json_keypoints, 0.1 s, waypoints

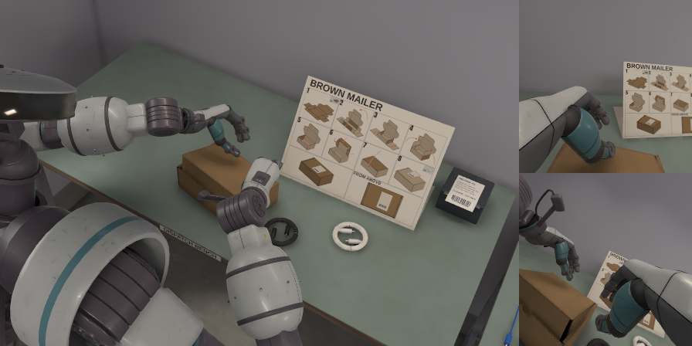R 621 -134 972, 43 19 -88, 90 4 44, 38, tips 22 29 153, 30 87 155, 6 88 154. L 751 16 944, 21 -59 -78, -97 -21 -10, 38, tips 21 -28 154, 29 -87 154, 6 -87 154. Base. Camera -244 -621 2053, 60 34 -72, 53 -85 3
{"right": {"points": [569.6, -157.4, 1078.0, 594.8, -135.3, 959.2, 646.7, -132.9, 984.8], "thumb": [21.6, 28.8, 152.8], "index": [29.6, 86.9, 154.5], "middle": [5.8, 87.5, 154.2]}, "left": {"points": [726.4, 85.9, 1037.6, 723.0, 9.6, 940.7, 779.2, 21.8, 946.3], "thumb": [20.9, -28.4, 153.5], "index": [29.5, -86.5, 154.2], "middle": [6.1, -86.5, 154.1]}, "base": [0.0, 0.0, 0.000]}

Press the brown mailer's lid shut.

{"right": {"points": [587.2, -182.6, 1079.2, 616.4, -160.0, 962.5, 659.4, -158.3, 983.5], "thumb": [22.0, 34.4, 151.9], "index": [29.6, 83.4, 153.6], "middle": [5.8, 86.4, 153.8]}, "left": {"points": [699.3, 90.9, 1039.6, 698.4, 16.0, 941.5, 754.4, 28.9, 948.1], "thumb": [20.7, -28.5, 153.5], "index": [29.5, -85.6, 154.3]}, "base": [-0.2, 0.5, 0.000]}
